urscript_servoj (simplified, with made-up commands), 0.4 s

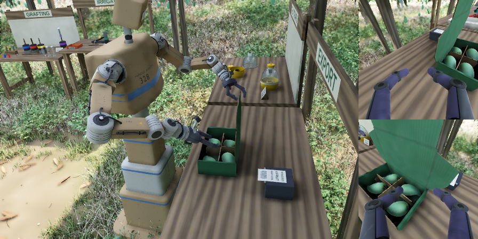R joints 51 67 -74 113 -15 -14 161, 480 -239 203, 66 53 -53, 64 -77 3, 65, tips 0 -41 146, 0 40 147. L joints 24 40 -15 92 -52 -9 134, 527 240 195, 63 -62 -47, -70 -72 0, 40, tips 0 28 146, 0 -28 147. Torso joints 585. Base. Camera 735 -1272 921, -32 81 -49, 94 32 -9
right: servoj([0.8941, 1.1615, -1.3002, 1.9761, -0.2666, -0.2398, 2.8080])
right: rq_move(124)
right: set_thumb([0.000, -0.041, 0.146])
right: set_index([0.000, 0.040, 0.147])
left: servoj([0.4230, 0.6944, -0.2579, 1.6011, -0.9154, -0.1500, 2.3449])
left: rq_move(175)
left: set_thumb([0.000, 0.028, 0.146])
left: set_index([0.000, -0.028, 0.147])
set_torso([0.585])
set_base([0.000, 0.000, 0.0000])

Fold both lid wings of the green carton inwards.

right: servoj([0.8966, 1.1569, -1.3002, 1.9731, -0.2701, -0.2413, 2.8092])
right: rq_move(123)
right: set_index([0.000, 0.041, 0.147])
left: servoj([0.4261, 0.6939, -0.2593, 1.5932, -0.9159, -0.1472, 2.3420])
left: set_index([0.000, -0.027, 0.147])
set_base([-0.024, -0.085, 0.0570])
